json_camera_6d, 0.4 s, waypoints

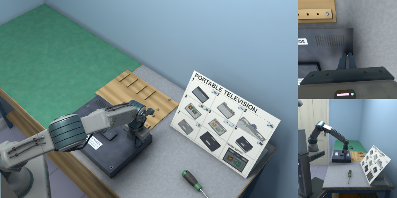R -52 194 1457, 1 66 75, 78 47 -42, 8. Base. Camera 1286, -1 -66 -75
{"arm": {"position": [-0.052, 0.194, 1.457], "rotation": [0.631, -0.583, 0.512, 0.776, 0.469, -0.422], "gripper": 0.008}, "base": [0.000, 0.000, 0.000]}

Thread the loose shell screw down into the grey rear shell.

{"arm": {"position": [-0.053, 0.194, 1.457], "rotation": [0.998, 0.044, -0.046, -0.063, 0.748, -0.661], "gripper": 0.000}, "base": [0.000, 0.000, 0.000]}
